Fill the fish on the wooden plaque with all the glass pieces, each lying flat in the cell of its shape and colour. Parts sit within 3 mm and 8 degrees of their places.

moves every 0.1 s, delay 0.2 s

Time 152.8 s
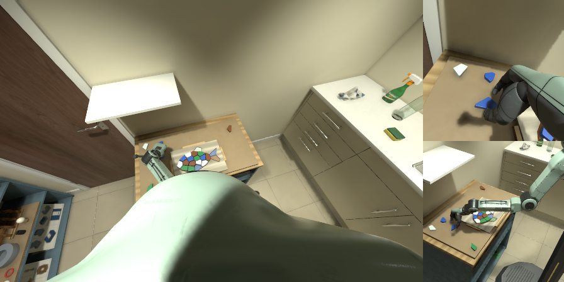C558 R404733365480598503512500599025t519525649i520588650m508552589r487548579e475656274

R500504500t500501500i500499500m500500501r500500501
R500502500t500499500r500500501
hold
hold
hold
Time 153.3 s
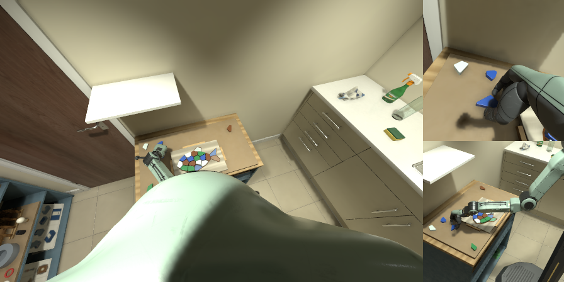C558 R404735366480598503512500599024t519527648i520587650m508552590r487548580e474656274

Rt500503500i500497500
R501501499t500504500i500495500
Rt500504500i500495500
R500500500t500503500i500495500
Rt500503500i500495500
Rt500503500i501495500
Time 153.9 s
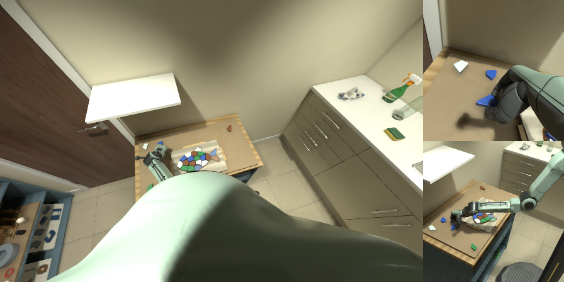C558 R404735365479598503512500599017t519530648i520581650m508552590r487548580e474656274

Rt500503500i501495500
Rt500502500i500497499m499501499r500500499
R500496500t501506499i501494498m500500497r500500497
R501490500m500499496r500500496
R503483500500503500500t501508499i501493499m500500496r500500496
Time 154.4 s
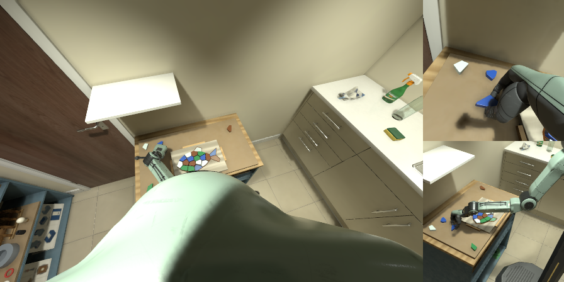C558 R404735365479598503512500599015t519531649i521578650m508553588r487549579e474656274

R508478500500506500500t501508498m500500496r500500497
R521477501500514500500m500500496r500500497
R535480501499524500500i501492498m500500496r500500497
R547487501499534500500m500500496r500501497
R555493501500540500500m500500496r500501497
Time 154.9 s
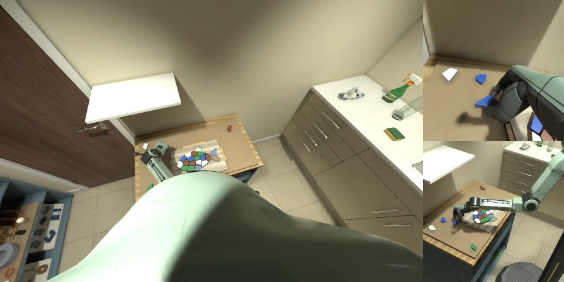C558 R413724366480598507533500594013t520532648i521578650m508552582r487549573e478658271

R559499501500543499500
R560500502500544499500m500501497r500501497
R560500503499544499500
R561501503499544499500
R561501503499544499500m500501499r500501499
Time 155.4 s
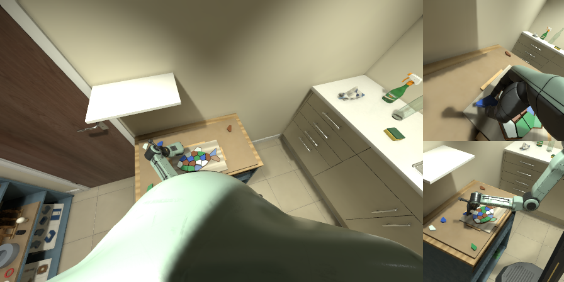C558 R441722368488598519587501550014t520532648i521577650m508553577r487550569e479658272

R560500503499544499500
R560499503499545498500
R560500503499544499500
R560501504499543499500
R558501504499542499500
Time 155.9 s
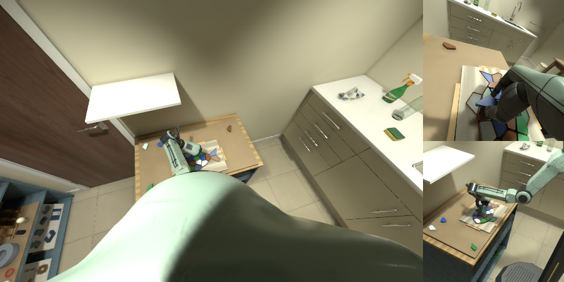C558 R475722370506598520595501469015t520532648i521577650m508554576r487551568e479653286

R549501503499536499500
R539503502499528500500
R523504501500517500500
R510504501500508499500
R503503500
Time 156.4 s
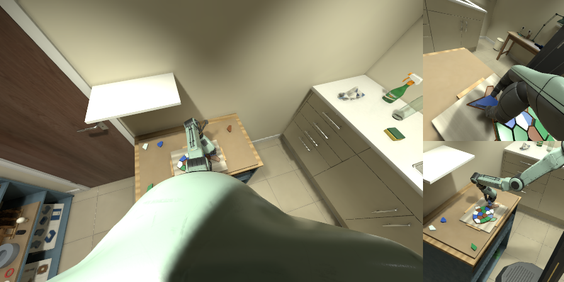C558 R501724371517598512556501417015t520532648i521577650m508554576r487551568e487642308

R501502500
hold
hold
hold
hold
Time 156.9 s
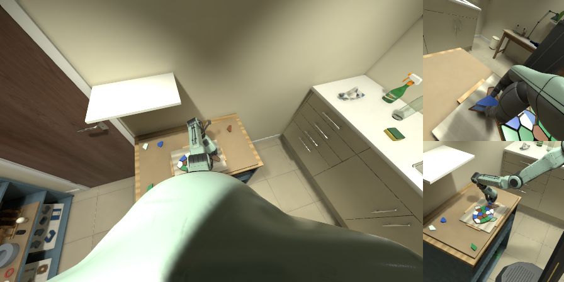C558 R503725372518598511554500416015t520532648i521577650m508554576r487551568e488641310

R500506500
R500512500500501500500
R500513500
R501510500
R501506500
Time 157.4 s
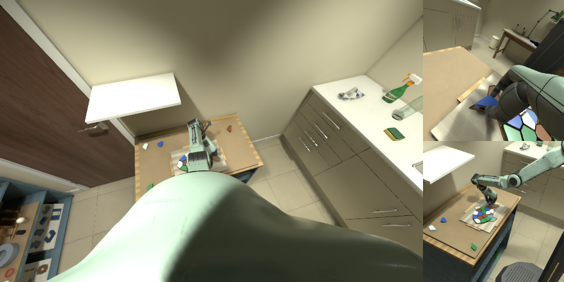C558 R503729372518598511553500415015t520532648i521577650m508554576r487551567e487639313

R500503500
hold
hold
hold
R500501500t500504499i500496499
Rt500499500i500499500
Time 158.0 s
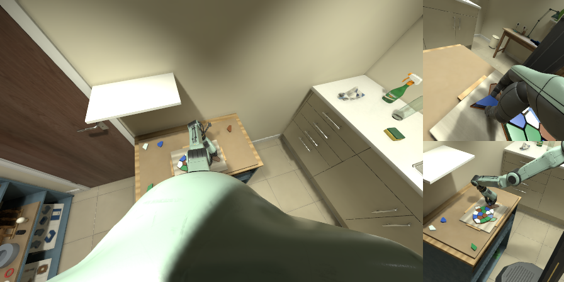C558 R503731372518598511553500415015t520532648i521577650m508554576r487551567e487638314

Ri500501500
hold
R500496500t500499500i500501500
R500491500i500501500
R498487499500499500500t500496500i499504500
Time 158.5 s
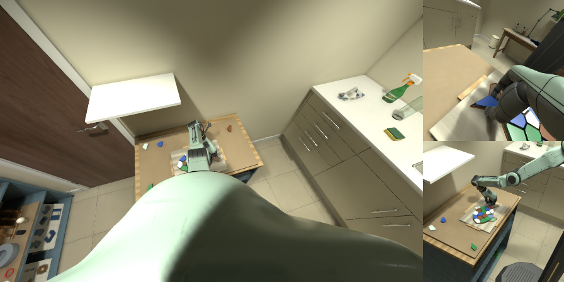C558 R503731372518598511553500415017t519531648i520579650m508554576r487551567e487638314

R495484497499496500500t500497500i499505500m500499506r500498505
R489485492499490501500t500499500m500498509r500497508
R482488489499485502500m500498509r500497508
R475492483498478502500m500501505r500499506
R467496479497471502500m500501504r500500504
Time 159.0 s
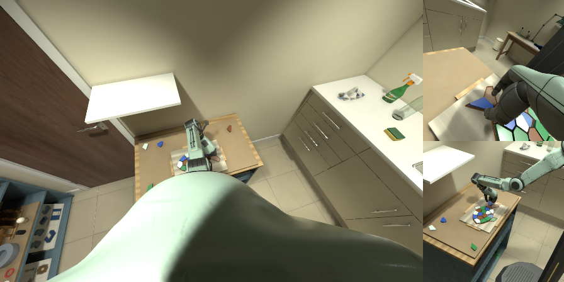C558 R499724369515598512562500421022t519528648i520584650m508552583r487548574e487644306

R461499475496466502500
R455500473495461502500m499500503
R451501471495457502500r500500501
R449501469494456502500
R449501469494456501500m500500501
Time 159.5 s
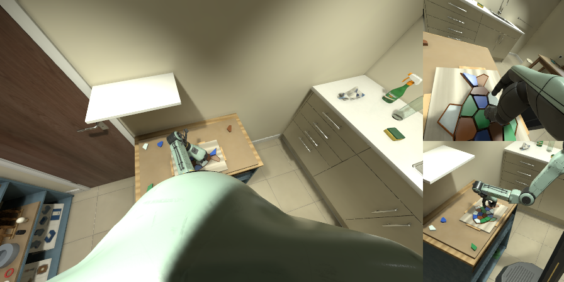C558 R476722355503599510598499480022t519528648i520585651m508552589r487548579e485658276

R448501470494455500500
R447501470494455499500
R447500469494456498500
R447500469495455497500
R446501469496455497500
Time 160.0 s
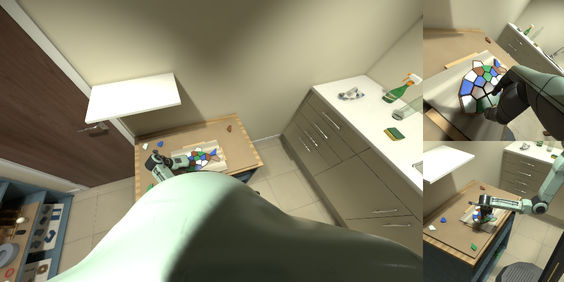C558 R451722339501600500585499553021t519528648i520585651m508552589r487548580e488661261

R446501469496456497500
R446501468497456496500
R446501469498455495500
R447502468499455495500
R449504469499458496500
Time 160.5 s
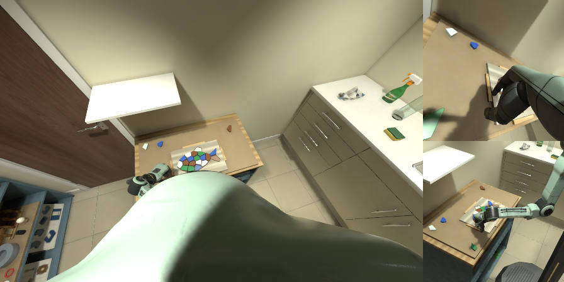C558 R422722321512599499517499599021t519528648i520585651m508552589r487548580e491663253

R456506473500464497500
R466507479500472498500
R480508487500483499500
R490509494500491500500
R496507498
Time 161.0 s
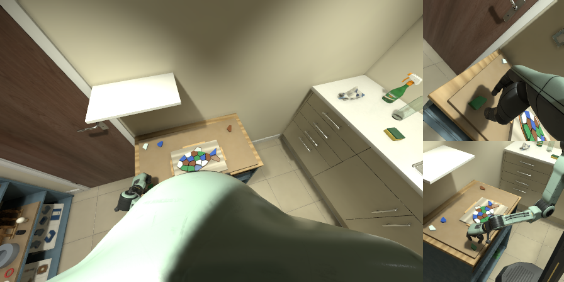C558 R400724307519598510453500588021t519528648i520585651m508552589r487548580e490663251

R499505500
hold
hold
hold
R500506500t500497500i500502499
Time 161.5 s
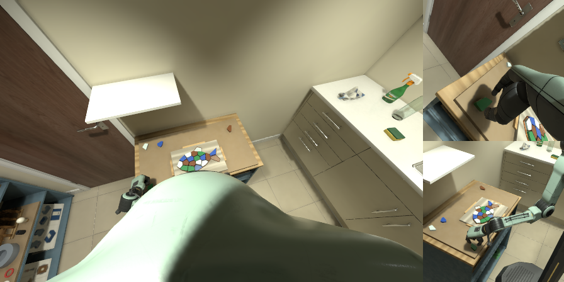C558 R399727306518598511449500586021t519528648i520585651m508552589r487548580e490662251

R500513499t500494500i500506499
R499514499t500493500
R499511499i499504500
R500509499
R500507500i500501500
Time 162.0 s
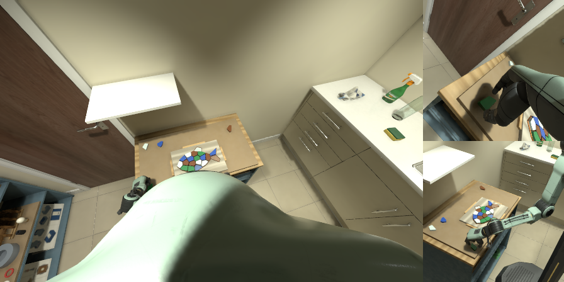C558 R398732306518598511449500586030t519522648i520590650m508552590r487548580e489662251

R500504500
R500502500
R500501500
hold
hold
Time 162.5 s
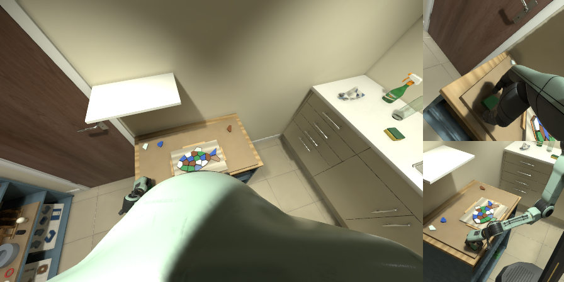C558 R398735306518598511449500586032t519521648i520591650m508552590r487548580e488662251

R500501500t501504500i500497500
Rt501505500i500496500
R500501500t500505500i500496500
Rt500504500i500496500
Rt500503500i500496500
Rt500503500i500496500
Rt500503500i500496500
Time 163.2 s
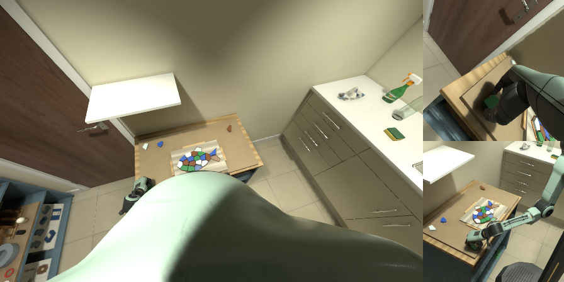C558 R398735306518598511449500586024t520526648i520586650m508552590r487548580e488662251

R500499500t499500500i499500500
R500495500t500502500i500498500m500500499r500500499
R501490500t500506499i500494499m500500496r500500497
R503483502500499500500t501507499i501493499r500500496
R507479505500497500500t501506499i501494499m500500496r500500496
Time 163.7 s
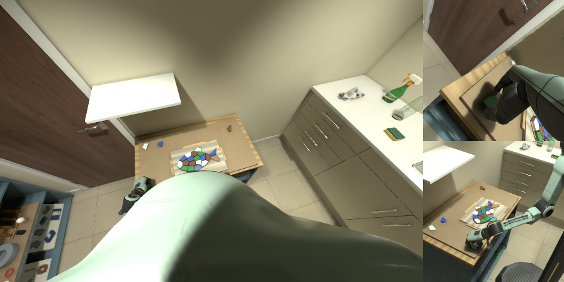C558 R398733306518598511449500586019t520530648i520583650m508552588r487548578e489662251

R517478513500492500500t500505499i501495499m500500496r500500496
R522483516500490500500t499498501i499501501m500500505r500500504
R513492510500494500500t499500501i499500501m500500506
R503498502500498500500t500501501i500499501
Rt500504500i501496500
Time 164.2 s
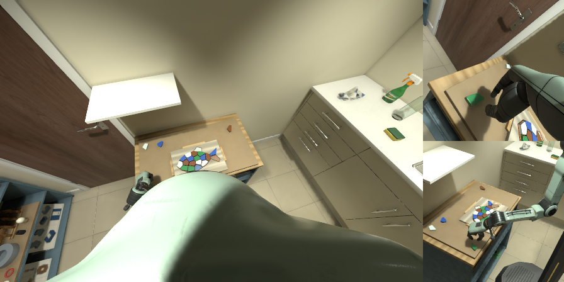C558 R405724311516598513439500579012t520534648i520579650m508552588r487548578e496663249

Rt500504500i501496500
Rt500504500i500496500
Rt500504500i500496500
Rt500504500i500496500
Rt499504500i500496500
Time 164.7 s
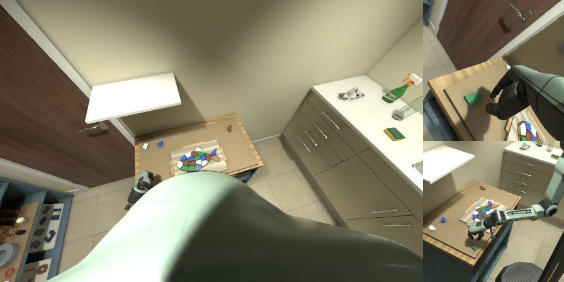C558 R405724311516598513439500579003t520540649i521572650m508552589r487548579e497663249

Rt499504500i500496500
Rt500504500i501495500
Rt500504500i500495500
Rt500496500i499504500
R499500499t500492500i499509500
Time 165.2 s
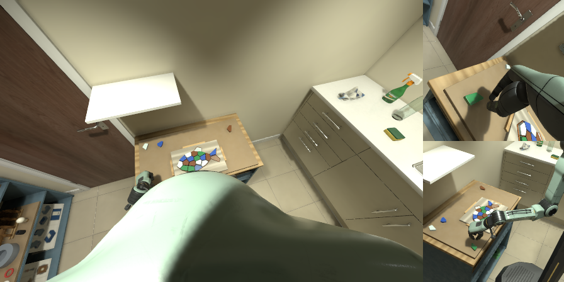C558 R405724311516598513439500579000t519546649i522566650m508552589r487548579e497663249

R496502497500502500500t500489500i499512500
R492504494500504500500t500489500i498511500
R489505492500506500500t500489500i498511500
R487505492500506500500t500489500i499511500
R489505492500505500500t500489500i499511500
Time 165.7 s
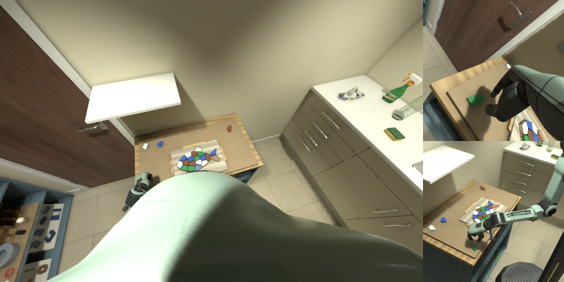C558 R402725309517598512444500583016t519532649i520581650m508552590r487548579e494663250

R493504495500504500500
R497502498
hold
R500500500
hold
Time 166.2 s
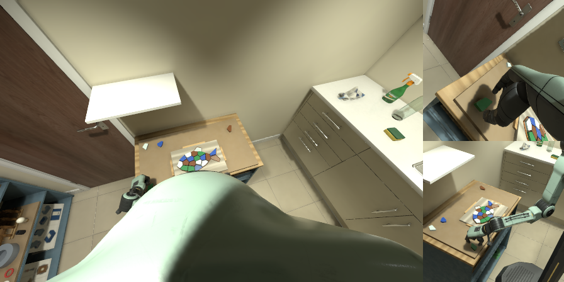C558 R399727306517598511448500586032t519521649i519592650m508552590r487548579e490663251

hold
R501509500
R501516500500499500500
R501516501500498500500
R501512501
R501508500
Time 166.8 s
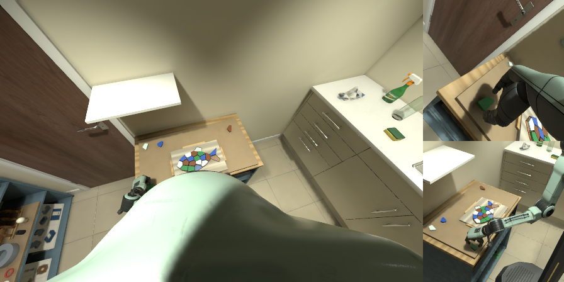C558 R399731306518598511448500585032t519521649i519592650m508552590r487548579e490663251

R500505500
hold
hold
hold
R500500499t500505500i500495500
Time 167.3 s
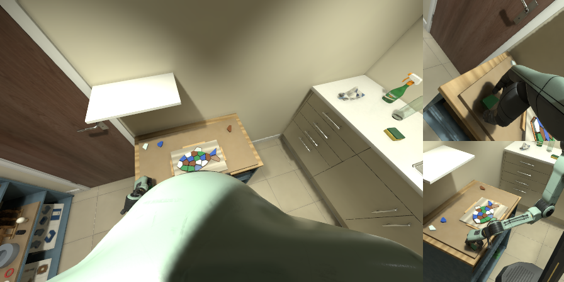C558 R399735307517598511447500585032t519521649i519592650m508552590r487548579e490663251

R499501498t500506500i500494500
Ri500493500
Rt500504500i500493500
Rt500504500i501493500
Rt500499500i500497499
Rt501504499i501494498m500500499r500500499
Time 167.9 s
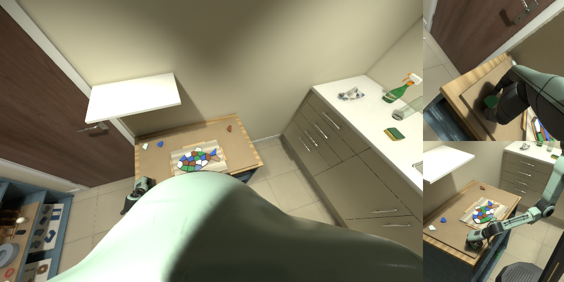C558 R399735306517598511447500585022t519527649i520584651m508552589r487548579e490662251

Rt501508498i501492498m500500496r500500496
R500495500
R501489500500499500500m500500496r500500496
R503483502500498500500m500500496r500500497
R506479505500495500500m500500496r500500497
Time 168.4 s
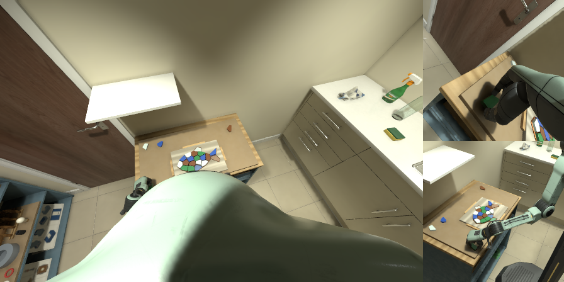C558 R399734306517598511447500585021t520527648i520582650m508552586r487548576e490663251

R514479510500489500500m500500496r500501497
R522481516499483499500
R525487517500480500500m500500496r500501497
R525493516500481500500
R524497515500482500500m500501497r500501497
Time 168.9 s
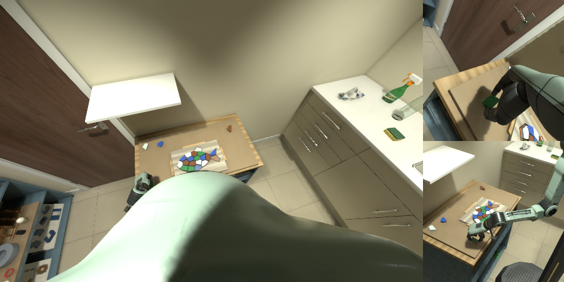C558 R405724311516598513434501575021t520527648i520582650m508553580r487549571e498663249

R523499514501483500500
R524500512501483500500
R524500511500483500500m500501499r500502499
R524500511500483500500
R524500511501483499500
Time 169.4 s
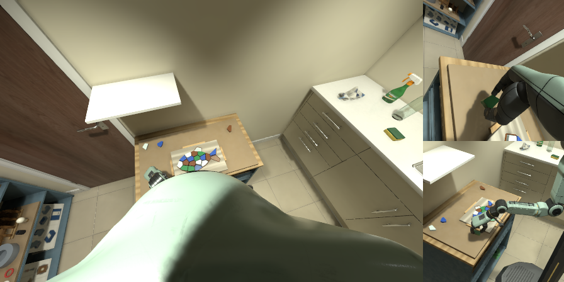C558 R419722320509598518411500545022t520527648i520582650m508554576r487550568e507663242

R525501510500483499500
R527501510500482499500
R529500510500481500500
R530500510500481500500
R534499509500479499500
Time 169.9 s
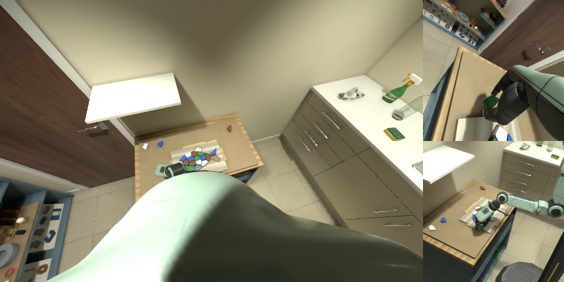C558 R431722325503598520401500517022t520527648i520582650m508554575r487552567e505663240

R538500509500477499500
R541501509500476499500
R546501508500473498500
R551501508500470498500
R549502506499472498500
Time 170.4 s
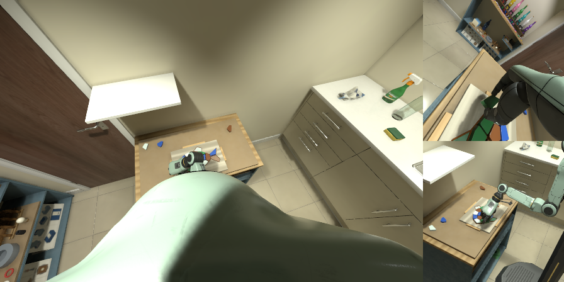C558 R452722331492598521404499470022t520527648i520582650m508554575r487552567e500663250

R542503504499477498500
R529505502499484498500
R515505500499492498500
R505504499499497498500
R501503500
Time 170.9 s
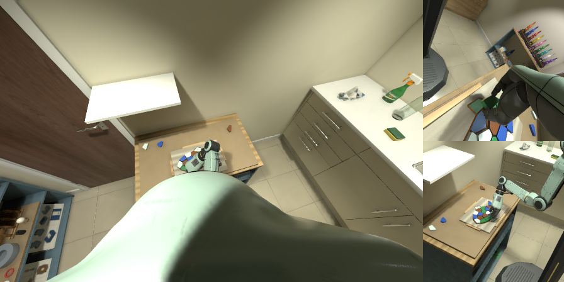C558 R473724333484597516425499434022t520527648i520582650m508554575r487552567e500662262

hold
hold
R500500500500500499500
hold
R500500500
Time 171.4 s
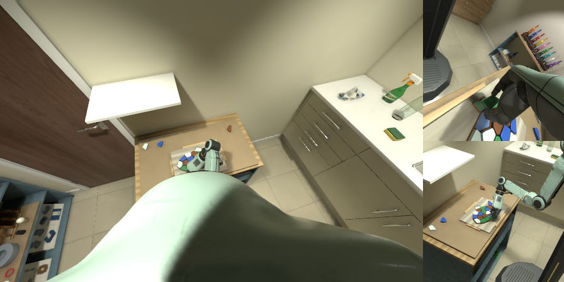C558 R474725333486598516425500433022t520527648i520582650m508554575r487552567e500662263

R500505500500499500500
R500512500
R500513500500499500500
R500510499500499499500
R500507499
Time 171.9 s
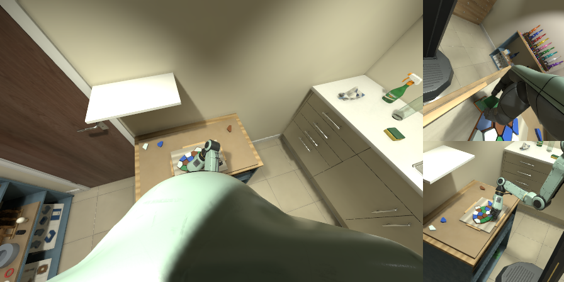C558 R474728333486598515426500433022t520527648i520582650m508554575r487552567e500662264

R500505500
R500502500
hold
hold
R500501500
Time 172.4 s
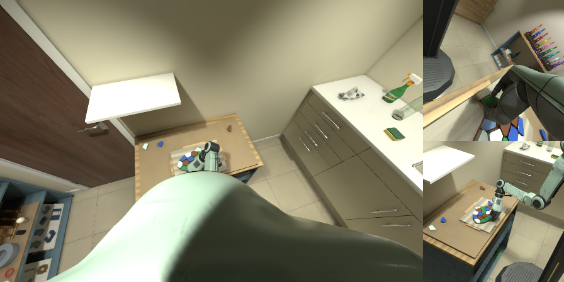C558 R474731333487598515427501432022t520527648i520582650m508554575r487552567e500662264

Rt500503500i500497500
Rt500499500i500501500
hold
R499496500t500499500
R499492500t500499500i500501500
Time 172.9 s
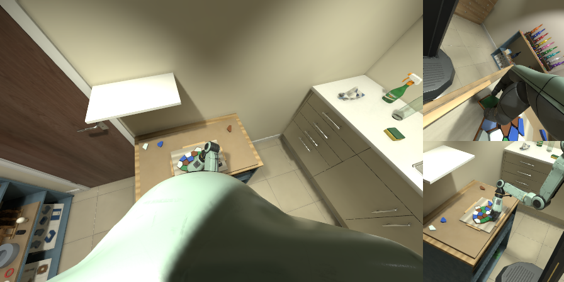C558 R474732333487598515427501432024t520526648i520584650m508554575r487552567e500662264

R497487502t500498500i500502500
R493483505499501500500t500497500i500505500m500499506r500498505
R483483514498504500500t500498500m500499507r500498506
R472487523498507499500m500500507r500499506
R460492532498509498500m500500507r500499507
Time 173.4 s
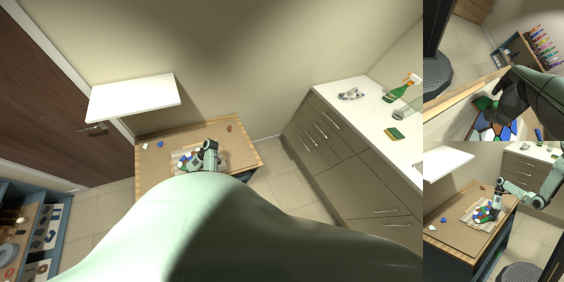C558 R470724336487598515425500434028t519524648i520588650m508553581r487550571e500661267

R453497537497511498500m500499506r500499506
R450499539497512499500m500499505r500499504
R450499540497512499500m500500502r500499502
R450499540497511499500m500500501
R451499539498511499500
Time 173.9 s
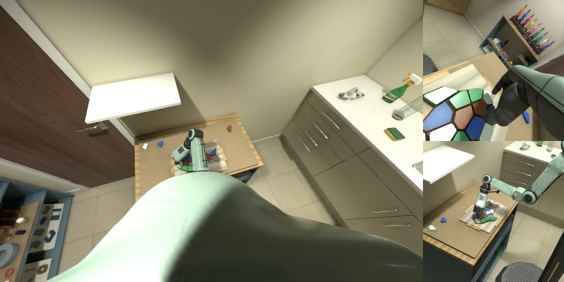C558 R448722353494599511414500448028t519523648i520589650m508552589r487549579e494657281

R458499534498510500500
R467500527499508500500
R479500517500506500500
R490499508
R497500503500501501500
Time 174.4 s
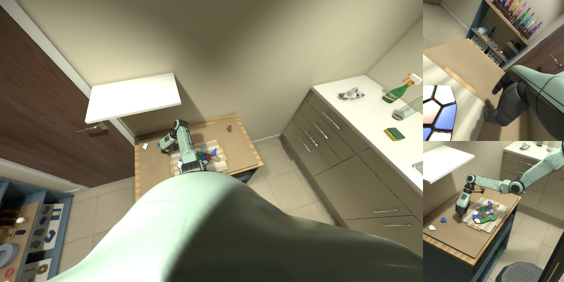C558 R425722370498600506406501465028t519523648i520589650m508552589r487548579e481644304

hold
hold
hold
R500499500
hold
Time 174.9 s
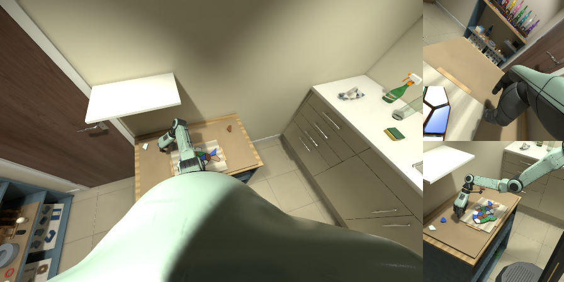C558 R423722371498600506406500466028t519523648i520589650m508552589r487548579e480643305

Re501506498
Re501510497
Re501512497
Re501512497
Re501514497
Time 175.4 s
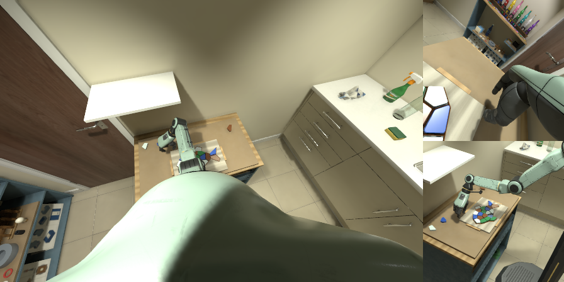C558 R423719371497600506406500466028t519523648i520589650m508552589r487548579e480644304

R500499500e501516497
Re501517498
Re501518498
Re500520498
Re500521499
